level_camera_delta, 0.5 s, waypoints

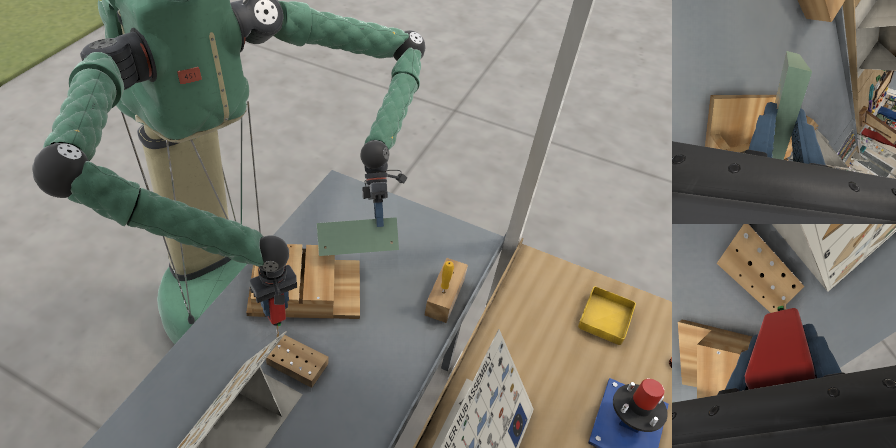R -135 1390 1072, 0 100 0, -88 0 -47, 42. L 158 1427 1427, 8 71 -70, 6 -70 -71, 18. Base. Camera 1612, 1 71 71, 100 -2 0

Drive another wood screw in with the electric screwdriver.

R501509500500500500490 L500500500500500501482 B500500500
